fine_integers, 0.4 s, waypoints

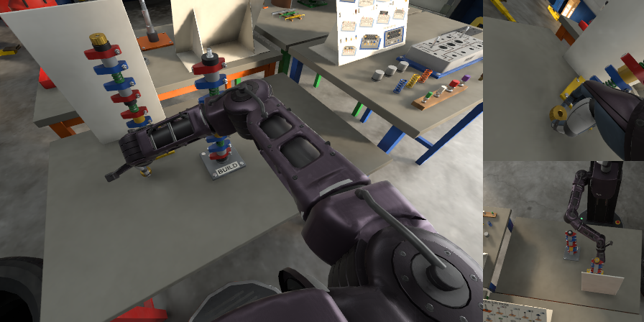R 575 54 755, 0 0 -100, 98 18 0, 12, tips 13 22 104, 12 57 105, 6 36 55, -8 34 51, -18 34 46. Base. Head -28 52. Camera 118 -36 1265, 54 -29 -79, -47 -88 0
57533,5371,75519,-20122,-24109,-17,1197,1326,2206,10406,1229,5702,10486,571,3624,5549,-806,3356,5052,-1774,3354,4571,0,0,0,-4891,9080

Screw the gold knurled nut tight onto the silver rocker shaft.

56622,3706,83044,-19031,-24970,68,0,1467,3702,9968,1473,4113,9997,570,3723,5361,-805,3405,4837,-1781,3363,4311,-5,-1,-5,-4880,9080
